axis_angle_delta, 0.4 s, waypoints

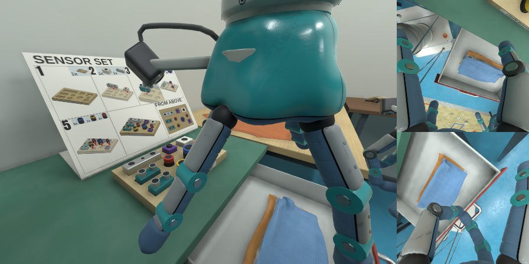R 365 -297 838, 15 29 -95, -70 -64 -31, 0, tips 0 -8 119, 92 0 112, 0 1 117, -92 0 112. L 285 -49 910, 7 -5 -100, 83 55 3, 126, tips 0 73 123, 93 0 111, 0 -73 123, -95 0 110. Base. Head 0 22. Camera 170 0 1010, 93 0 -38, 0 -100 0

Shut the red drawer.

right position: -2.7 -1.4 -1.4; rotation: 0.61 -0.72 0.33 5.4; gripper: 1.2; thumb: 0.0 -0.5 0.4; index: 0.5 0.0 -0.4; middle: 0.0 1.2 0.6; ring: -0.4 0.0 -0.4
left position: 0.5 2.9 0.8; rotation: 0.18 0.59 -0.78 2.1; thumb: 0.0 0.0 0.0; index: 0.3 0.0 -0.3; middle: 0.0 0.0 0.0; ring: -0.1 0.0 -0.1
head: 0.0 0.2
